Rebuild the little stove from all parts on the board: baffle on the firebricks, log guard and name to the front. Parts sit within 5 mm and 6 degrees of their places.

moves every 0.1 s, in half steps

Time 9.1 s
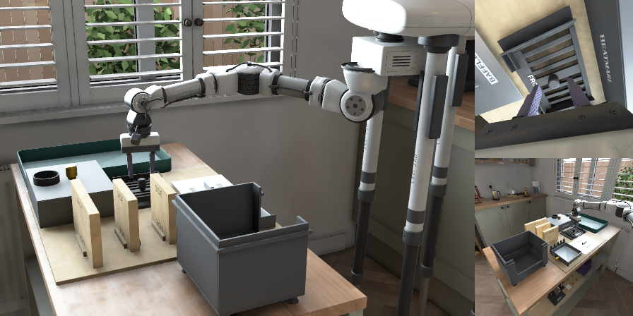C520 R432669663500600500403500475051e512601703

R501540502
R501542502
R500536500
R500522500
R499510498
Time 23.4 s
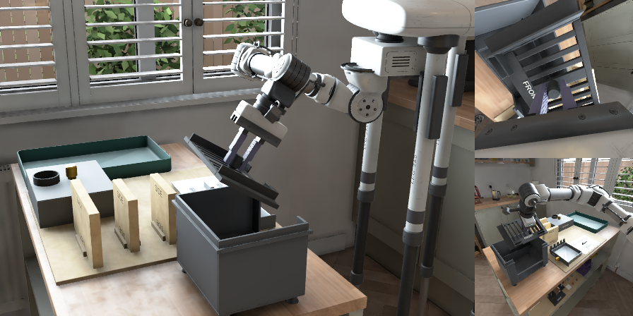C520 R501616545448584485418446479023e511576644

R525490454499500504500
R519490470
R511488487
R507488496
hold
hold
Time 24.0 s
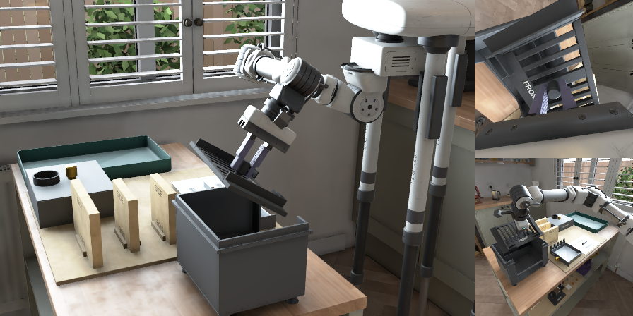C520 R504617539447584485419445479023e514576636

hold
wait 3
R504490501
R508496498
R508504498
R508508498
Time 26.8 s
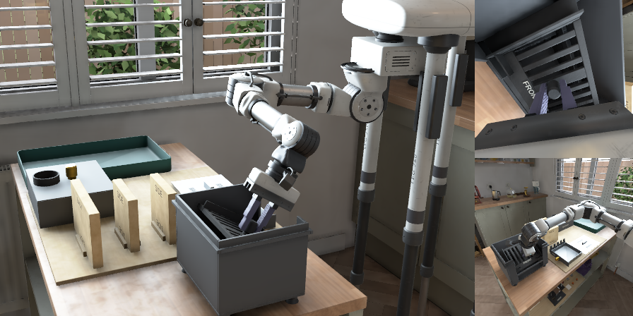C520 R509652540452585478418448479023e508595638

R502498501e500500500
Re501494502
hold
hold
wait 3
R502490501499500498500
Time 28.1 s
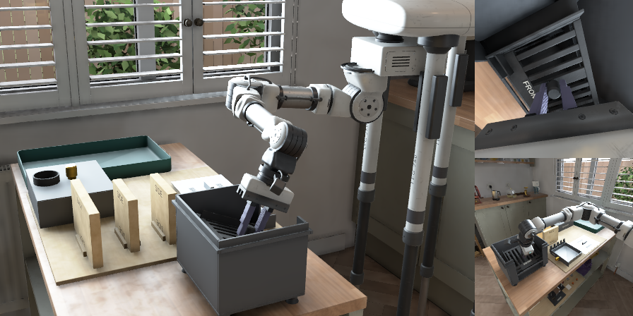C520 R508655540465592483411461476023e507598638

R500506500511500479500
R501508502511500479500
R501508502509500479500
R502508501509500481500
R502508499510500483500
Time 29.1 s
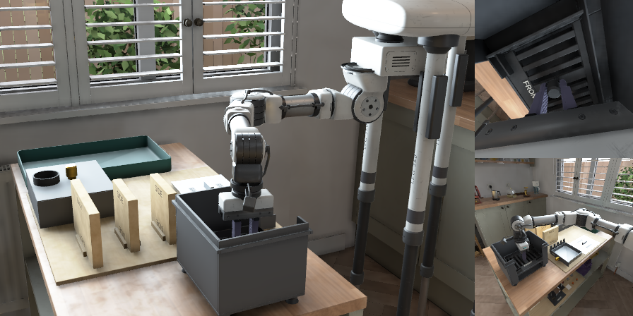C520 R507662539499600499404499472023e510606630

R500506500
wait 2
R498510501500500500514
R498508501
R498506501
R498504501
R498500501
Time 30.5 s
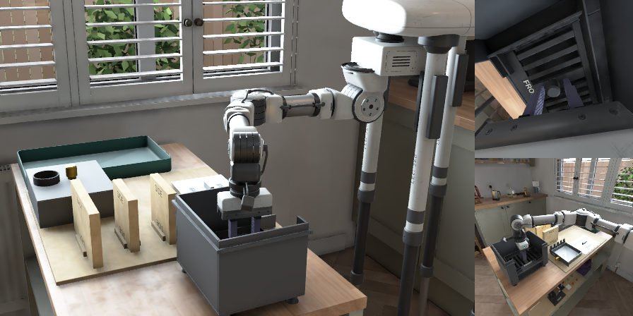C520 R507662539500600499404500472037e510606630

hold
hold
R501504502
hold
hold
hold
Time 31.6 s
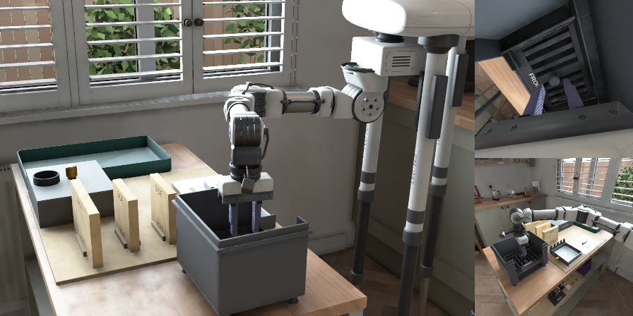C520 R507653540500600499403500474037e510601630

R517418556500534500500
R523418579500548500500
R529422594502554499500
R529432604501558498500
R527446609501560498500
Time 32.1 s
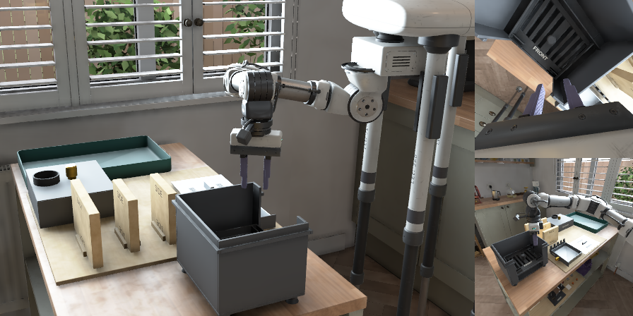C520 R514632562500600499402500518037e506590648

R522472614501564498500
R518498617502566499500
R514534614502564499500
R509562605501562498500e503526607
R503590588501558498500e504542592
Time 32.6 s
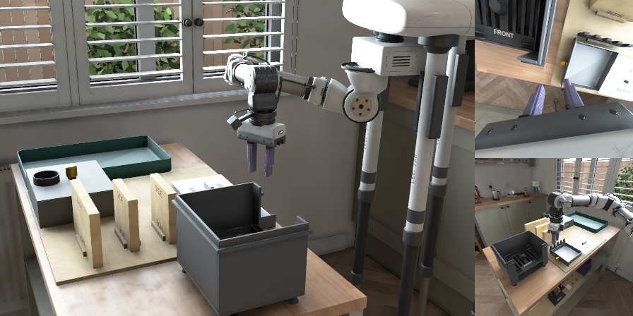C520 R517635587500600500422500563037e506589676

R494608572499556498500e506548579
R488616551500552500500e505550559
R484616533500546500500
R488596516502532499500
R491570506502518499500
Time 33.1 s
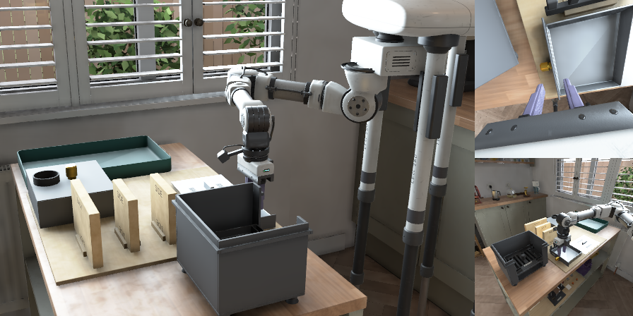C520 R515663599500600500455500589037e507601689

R496538501500508500500
R498516499
hold
R500500500
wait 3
R502510499
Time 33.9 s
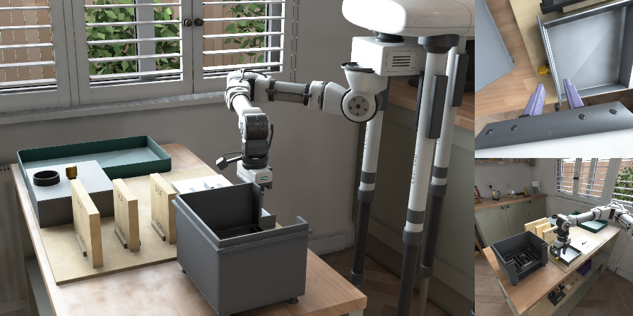C520 R514668599500600500458500591037e507603689

R502522501
R502534501
R500540500
R500540500
R500534500
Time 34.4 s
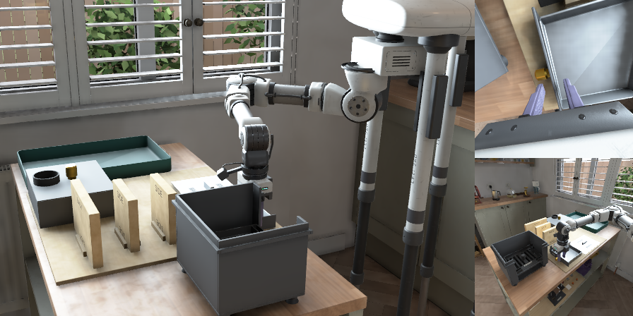C520 R515676599500600500458500591037e506607689

R500522500
R499510498
hold
hold
R501500502501500502462
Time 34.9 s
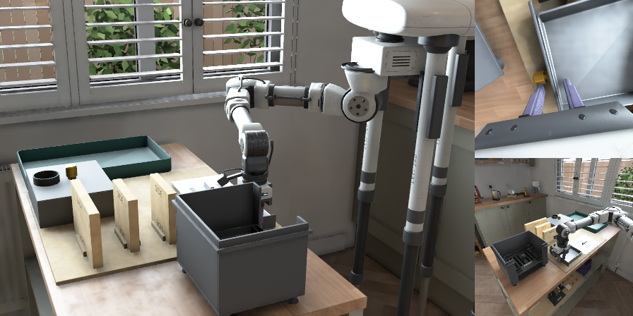C520 R515679599500600500458500591037e506609689

hold
R500500500500500500500
hold
hold
hold
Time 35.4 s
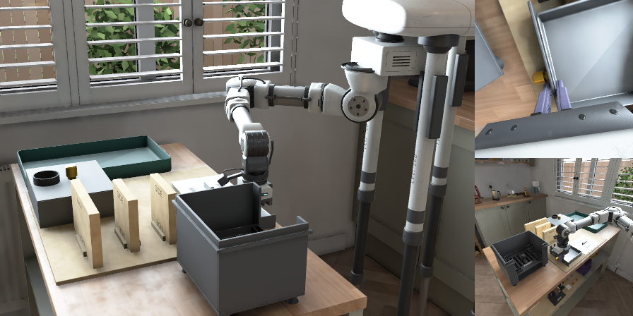C520 R515679599500600500458500591006e506609689

hold
hold
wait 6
R504486499
R511472503500496500500
R531458517501490502500
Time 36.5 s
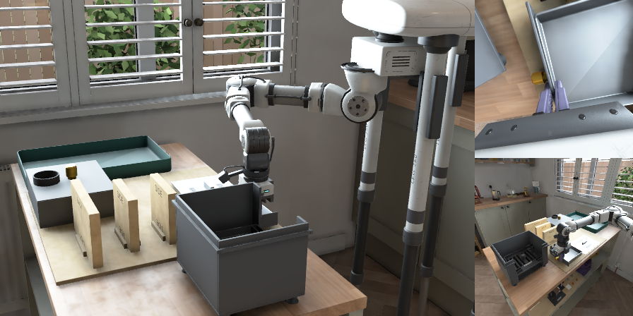C520 R516676599501600499457501590006e507608689

R559446528501480502500
R592448528502470501500e503476512
R612456516502464501500
R623468497502458501500
R623474480502454501500
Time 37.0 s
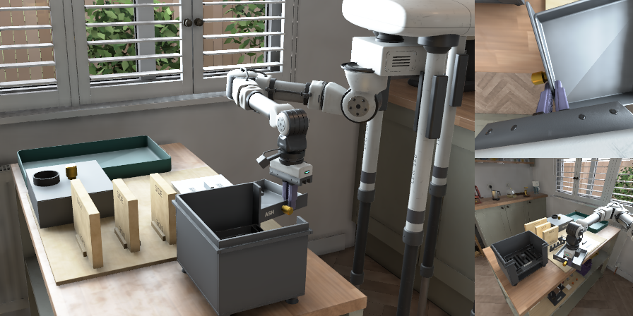C520 R541665603500600500433500574006e507602688

R621478466501450502500
R615482457501448502500
R599488453500444500500
R579496454500442500500
R554508453501442502500
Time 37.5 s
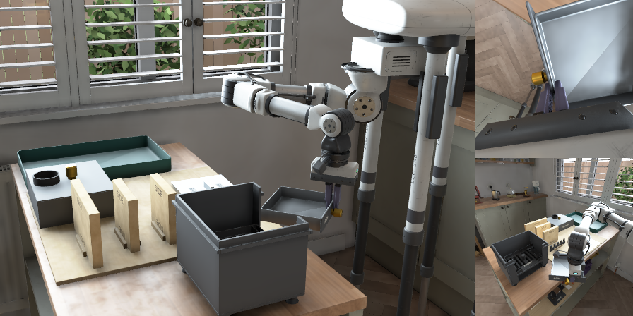C520 R566663593501600500406501534006e503600661

R533516452501440502500
R509526446501436502500e507526438
R491532440499434502500e506524453
R475534438499434502500
R471528437499438502500
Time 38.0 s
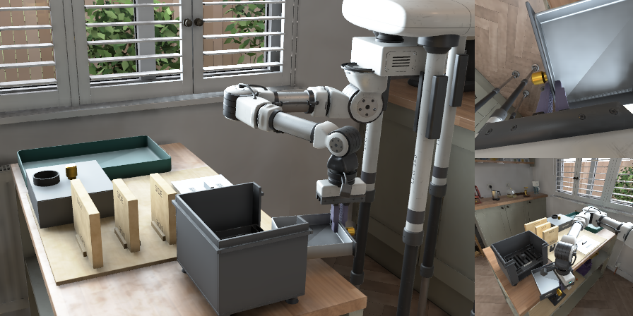C520 R567670580501600501401501483006e505605646

R472520449499452502500
R480512462497466503500
R486504479497482503500
hold
R498498499
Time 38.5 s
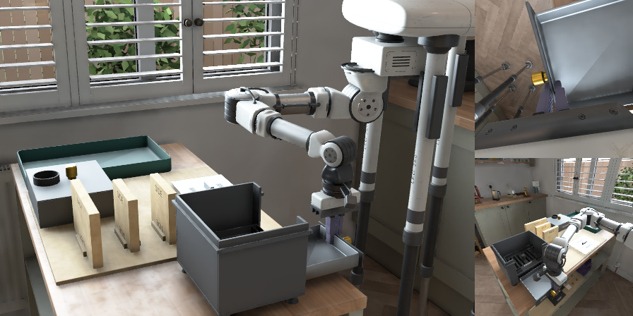C520 R562674572500600501410501457006e506607642

hold
R500496500497500503500
R500496500
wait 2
R498496499
R493496498
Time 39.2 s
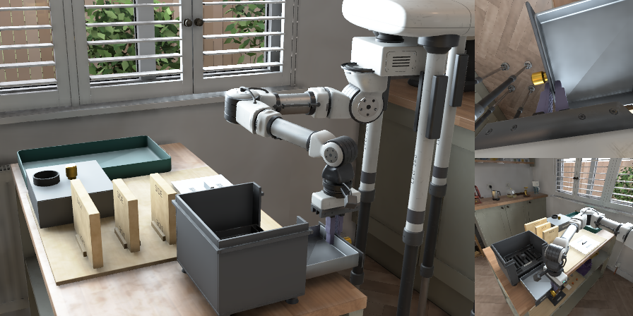C520 R562674572500600500410500457006e506607642

R488496495
R488496495
R488496495
R488496495
R488496495
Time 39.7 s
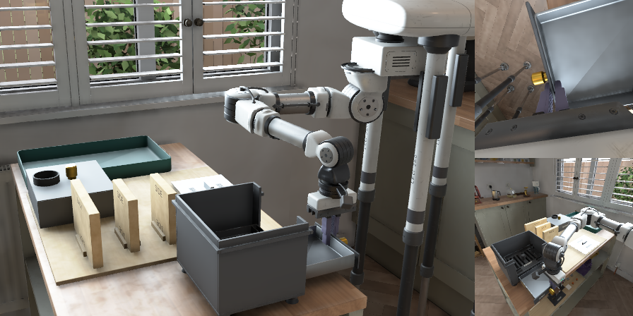C520 R559674570500600500410500457006e506607642

R493496496
hold
hold
R489496497
R477496490
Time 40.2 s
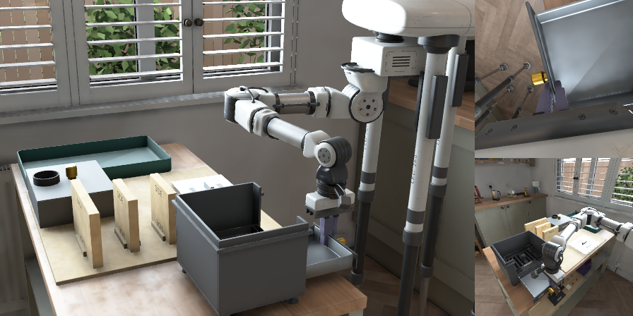C520 R558674570500600500410500457006e506607643

R455498479
R439498471
R420498463497502503500
R415498460
R420498463
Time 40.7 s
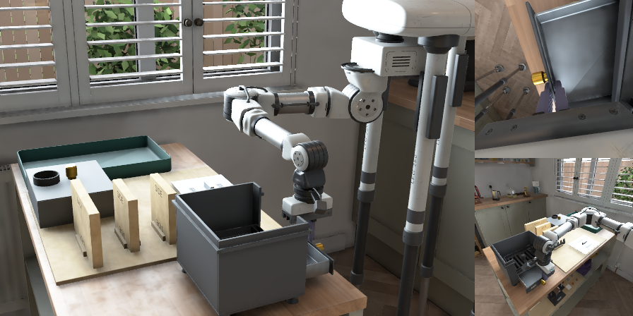C520 R542674562500600500409500458006e505607645

R430498469
R451500478
R472502487
hold
R498500499
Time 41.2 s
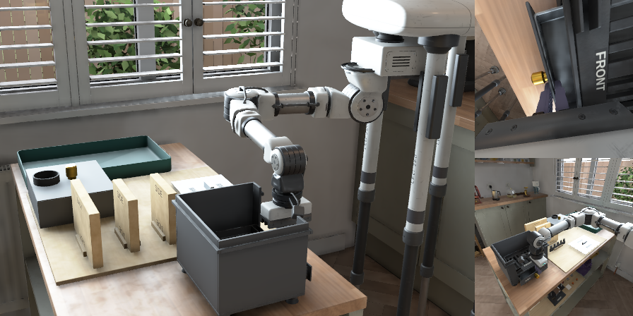C520 R531675557499600499409499458006e505607644

hold
hold
R500502500501500498514
R500500500
R500498500500500500500
R500496500
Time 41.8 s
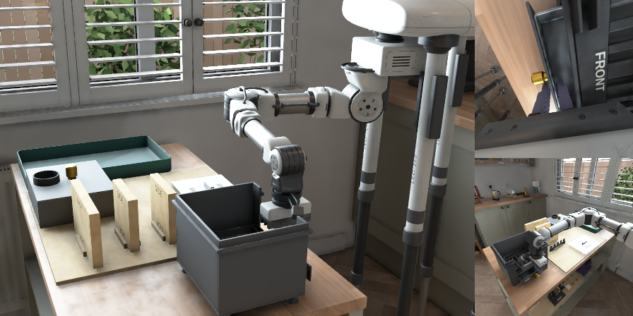C520 R531675557500600500409500458016e505607644

hold
R500496500
hold
hold
hold
R500482500
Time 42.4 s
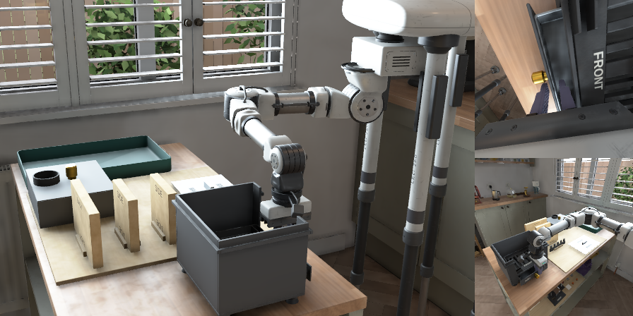C520 R531674557500600499409500458020e505607644

R502466501
R509454504e501484502
R519458508
R531478515
R538500519
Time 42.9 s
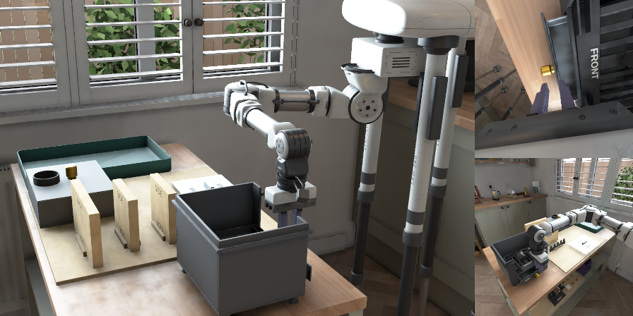C520 R535665559500600499409499458020e505603645

R526524512
R502536499
R481530491
R470514487
R465502484
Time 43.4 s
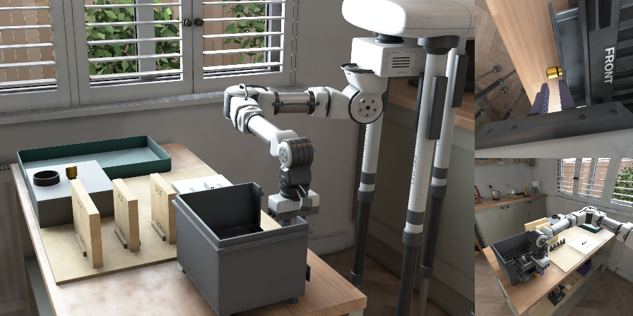C520 R536671559500600500409500458019e505606644

R465500484
R472500487
R481498491
hold
R495500497
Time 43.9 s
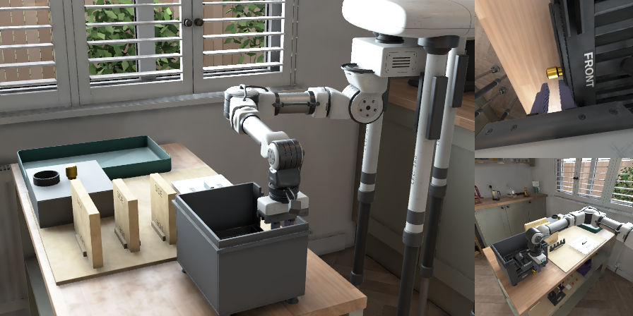C520 R529671556500600500409500458019e505606643

hold
hold
R510496506
R521492511
R533488516
R536484518
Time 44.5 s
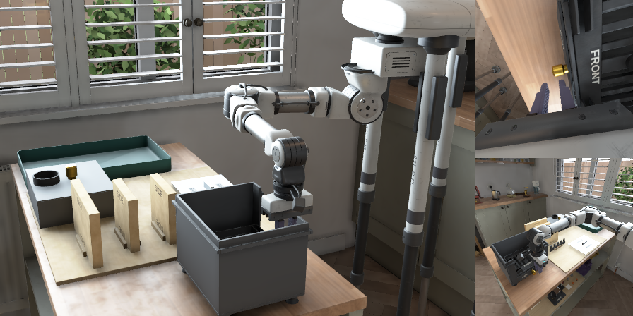C520 R533670558500600499409500458020e505605644

R522466513
R504444507500500500517
R488414501
R477392498
R467378500
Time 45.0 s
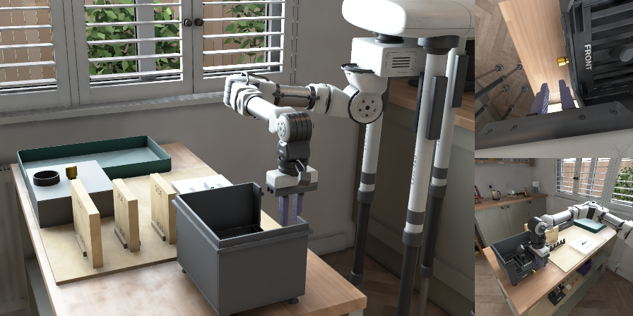C520 R533653560499600499409499458024e506596646

R457378509502498499500e505450517
R439392528
R422414548
R409448570
R402480582
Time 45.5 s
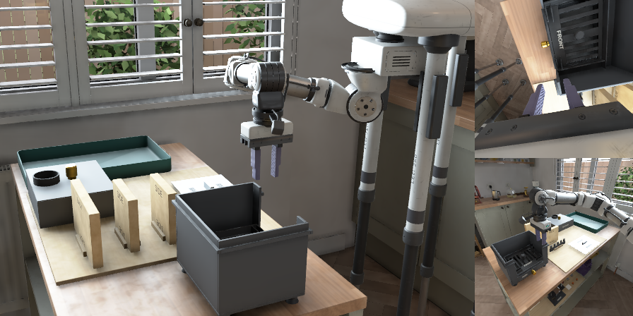C520 R517629568500600500410500457037e506586657

R401512588
R405536587
R413556585
R416570580
R420580575
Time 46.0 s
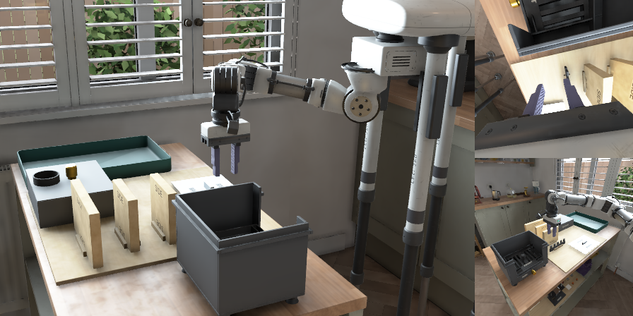C520 R494638590500600500410500457037e505594678

R423586570
R428586564
R437582558
R455570541
R473556524
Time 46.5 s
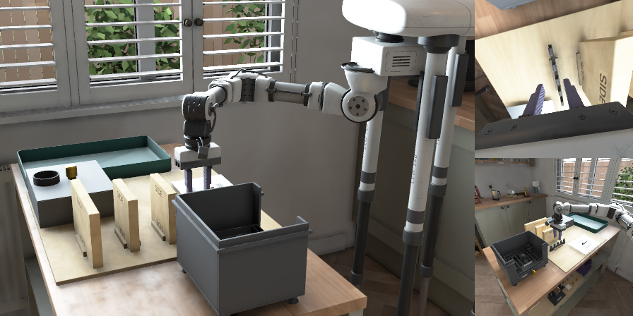C520 R477659605500600500410500457037e507605690

R486532510e499524504
R495514503
hold
hold
hold
hold
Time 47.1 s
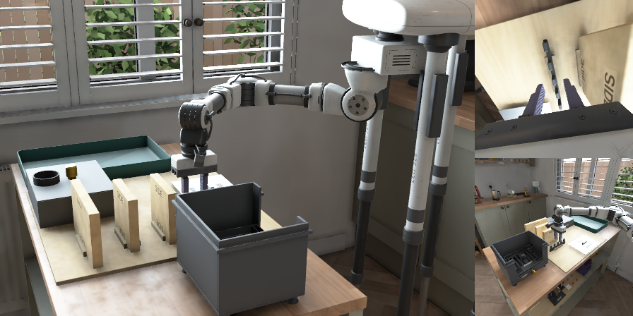C520 R476663606500600500410500457037e507608691

hold
R501508502500502500500
R501518502
R499532504
R499538504
R499538502
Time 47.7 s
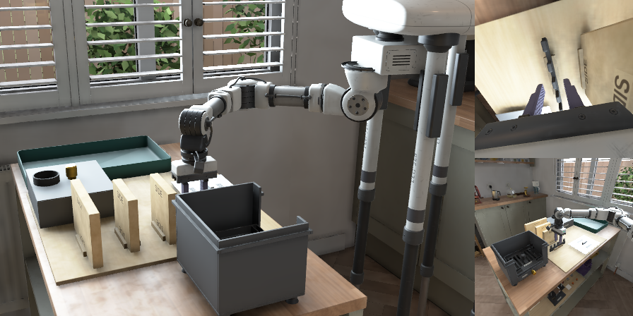C520 R475667607500600500409500458037e507610692

R500532500
R500520500
R500510500
hold
hold
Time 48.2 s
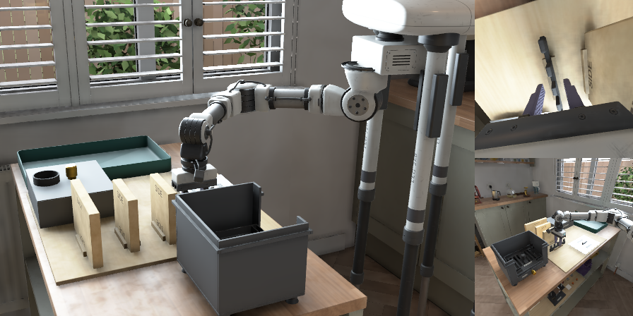C520 R475673607500600500409500458037e507613691

R500498500500500500462
hold
hold
hold
hold
hold
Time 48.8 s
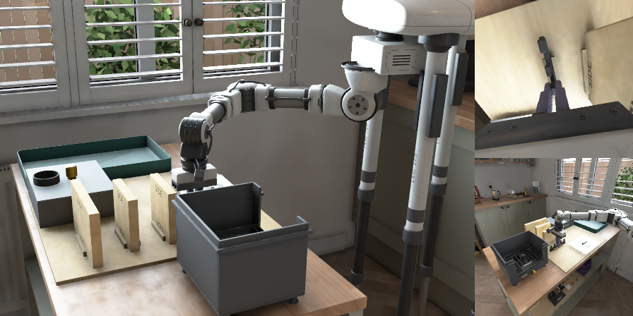C520 R475673607500600500409500458007e507613692

hold
hold
R500486500
R500468500
R503432497
R507402494501500498500
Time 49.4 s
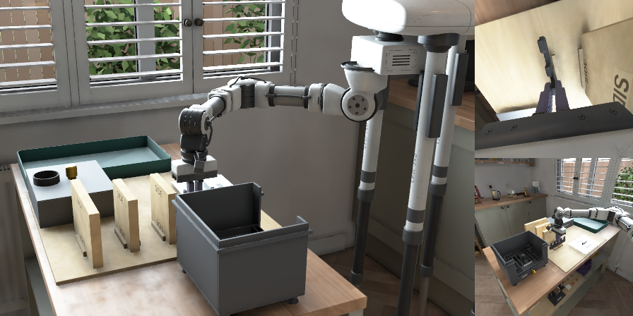C520 R476664606500600500409500458007e507609692

R512378484
R519368478501500498500
R525366471501500496500
R530370463502500493500e506408459
R538380449502500493500
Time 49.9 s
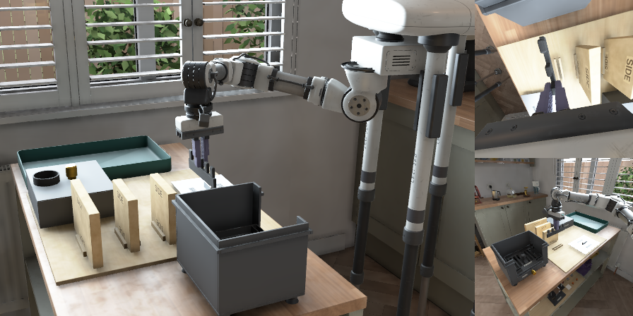C520 R481633600504600502409505458007e507592685

R548392432504500493500
R558416412504500491500
R564442398504500491500
R570468389504500491500
R571484384504500491500
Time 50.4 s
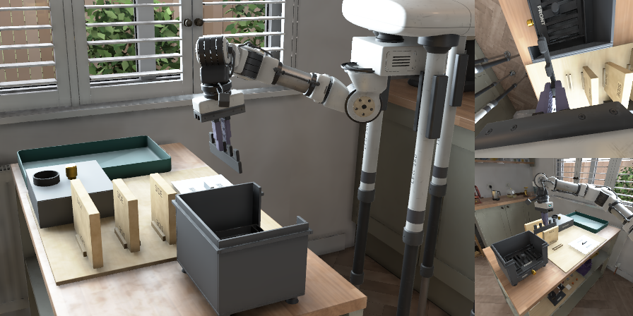C520 R497617576512599505410513458007e508580662

R571500384504500491500
R571510386504500491500
R567526393504500493500
R560540406502500493500
R550558431502500493500
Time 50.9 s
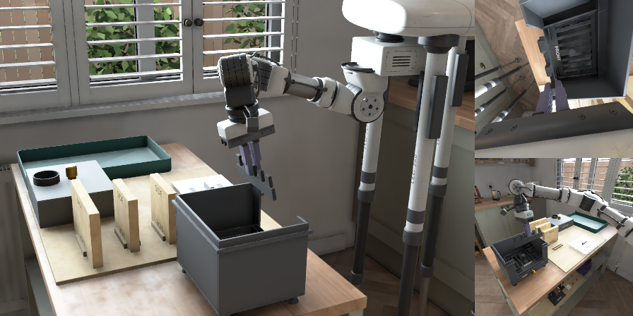C520 R514623549519598509411521459007e512582634

R540574454
R529592478501500496500
R521602492
R512588499501498498500
R504564501
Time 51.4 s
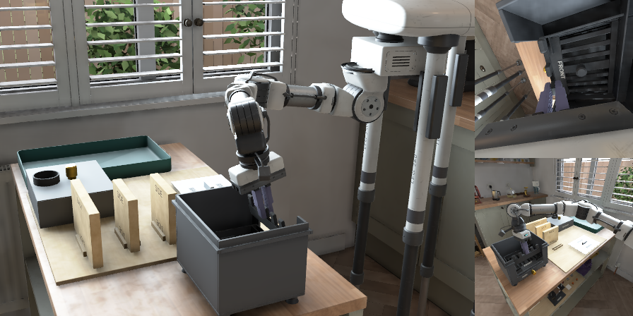C520 R519644545522597510412524459007e511594629

R502532501
R501512502
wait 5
R500498500
R501500502
R507510504
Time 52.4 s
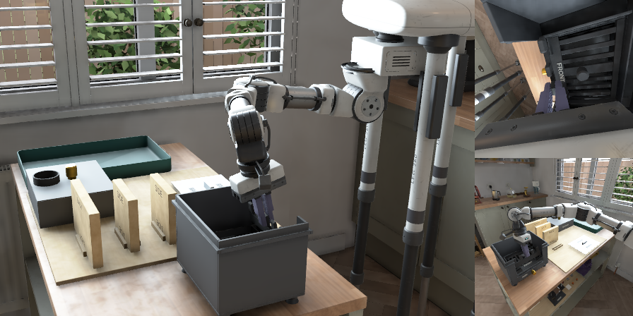C520 R520649545522597510412524458007e511596629

R514518507500502500500
R512520505
R505516503
R499508502
R497504503
